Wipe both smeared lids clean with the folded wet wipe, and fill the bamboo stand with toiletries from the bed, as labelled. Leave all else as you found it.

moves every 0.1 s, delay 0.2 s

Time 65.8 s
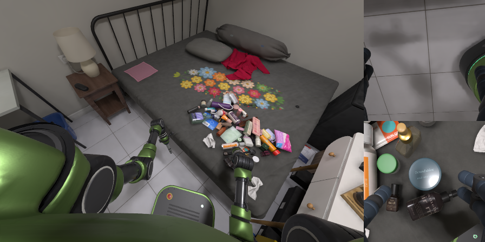C555 R595709320541591509521500402084t500449645i512550647m488550647e550654215 L467737358501600505553503415126t500575645i512426647m488426647e450651290

hold
hold
R505508500499500508500t500504501i500499500m500499500
R510517501497500517500t500508501i500495500m500495500
R514525503495500525500t500504501i500498500m500499500
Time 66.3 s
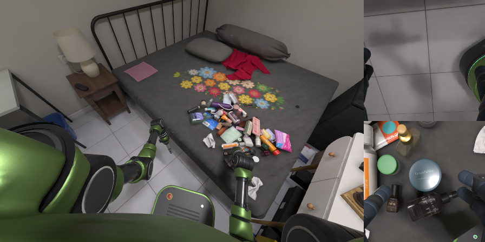C555 R595709320541591509521500402084t500449645i512550647m488550647e550655216 L467737358501600505553503415126t500575645i512426647m488426647e450651290

R515528503494500527500t500499500m500499500
R514531503495500523500i500501500m500501500
R510533502497500518500
R506531501
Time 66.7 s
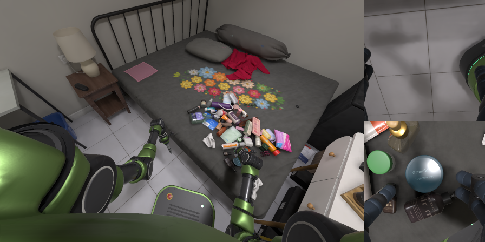C555 R599717321517598503521500402078t500452646i512547647m488548647e552656227 L467737358501600505553503415126t500575645i512426647m488426647e450651290

R503527500
R501518500
hold
R500503499500500500500
